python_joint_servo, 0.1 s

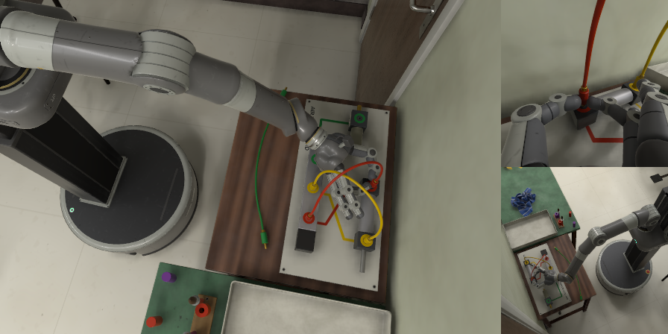R joints -1 86 17 62 54 -64 73, 930 11 73, 88 -39 -28, -40 -92 1, 8, tips 0 -18 159, 30 99 175, 0 14 160, -30 99 175. Torso joints 873. Camera 714 -340 1008, -11 33 -94, 97 23 -3
arm.servo_j([-0.020, 1.502, 0.293, 1.082, 0.940, -1.115, 1.272])
arm.gripper.move(0.008)
arm.move_thumb(0.000, -0.018, 0.159)
arm.move_index(0.030, 0.099, 0.175)
arm.move_middle(0.000, 0.014, 0.160)
arm.move_ring(-0.030, 0.099, 0.175)
torso.move(0.873)

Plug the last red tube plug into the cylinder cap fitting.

arm.servo_j([-0.022, 1.513, 0.293, 1.075, 0.943, -1.109, 1.268])
arm.gripper.move(0.000)
arm.move_thumb(0.000, 0.002, 0.146)
arm.move_middle(0.000, -0.014, 0.141)
